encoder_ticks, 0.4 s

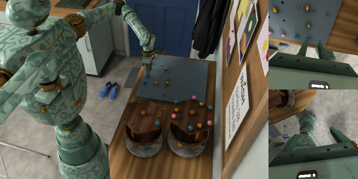R joints 118 54 -81 134 -101 124 -139, 273 -200 419, 0 0 -100, 0 -100 0, 110. L joints 85 77 -102 112 104 -84 68, 376 398 154, 4 0 -100, 12 -99 1, 34. Torso joints 468. Base. Camera 744 -541 1016, -32 63 -71, 91 41 -5
3391,2663,1124,3573,894,3461,462,110,3013,2927,892,3328,3230,1088,2826,34,468,0,0,2048

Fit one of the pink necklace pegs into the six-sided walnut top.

3391,2663,1123,3572,893,3461,461,110,2932,3010,878,3228,3201,1209,2674,34,468,0,0,2048
